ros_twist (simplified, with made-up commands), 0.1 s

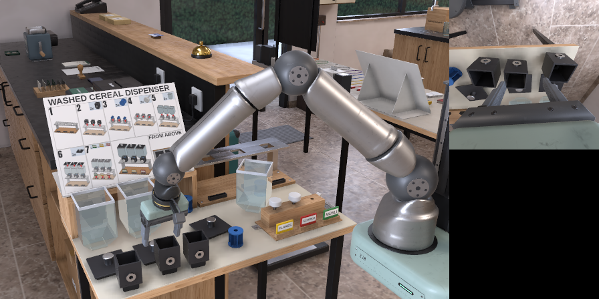R 560 -318 126, 3 -27 -96, 100 7 1, 79. Base. Camera 922 714 809, -43 -82 -38, -88 47 0

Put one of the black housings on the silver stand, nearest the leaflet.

twist: {linear: {x: -0.026, y: -0.010, z: -0.012}, angular: {x: -0.04, y: -0.02, z: 0.72}}
gripper: {position: 0.079}
cmd_vel: {linear: {x: 0.000, y: 0.000}, angular: {z: 0.00}}
